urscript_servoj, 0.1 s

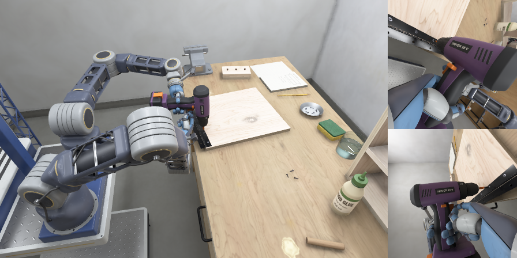R joints 15 55 33 126 105 72 -36, 589 154 173, -20 76 61, 56 60 -57, 0, tips 27 66 80, 22 96 100, 5 34 54, -9 32 49. L joints 83 87 91 110 -17 66 90, 585 162 193, -12 -94 30, -10 32 94, 22, tips 11 -21 102, 18 -62 104, 4 -49 104, -11 -55 102. Torso joints 553. Camera 559 -586 759, 7 73 -68, 99 -14 -4
servoj([0.2593, 0.9535, 0.5716, 2.1906, 1.8336, 1.2570, -0.6305]) # right
rq_move(255) # right
set_thumb([0.027, 0.066, 0.080]) # right
set_index([0.022, 0.096, 0.100]) # right
set_middle([0.005, 0.034, 0.054]) # right
set_ring([-0.009, 0.032, 0.049]) # right
servoj([1.4432, 1.5109, 1.5871, 1.9186, -0.2990, 1.1559, 1.5694]) # left
rq_move(186) # left
set_thumb([0.011, -0.021, 0.102]) # left
set_index([0.018, -0.062, 0.104]) # left
set_middle([0.004, -0.049, 0.104]) # left
set_ring([-0.011, -0.055, 0.102]) # left
set_torso([0.553])

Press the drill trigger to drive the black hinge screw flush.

servoj([0.2588, 0.9545, 0.5748, 2.1873, 1.8354, 1.2652, -0.6411]) # right
set_thumb([0.028, 0.065, 0.080]) # right
set_index([0.030, 0.083, 0.104]) # right
set_ring([-0.008, 0.031, 0.050]) # right
servoj([1.4300, 1.5181, 1.5758, 1.9011, -0.3027, 1.1745, 1.5641]) # left
rq_move(234) # left
set_thumb([0.015, -0.048, 0.094]) # left
set_index([0.017, -0.052, 0.103]) # left
set_middle([0.004, -0.043, 0.101]) # left
set_ring([-0.011, -0.052, 0.101]) # left
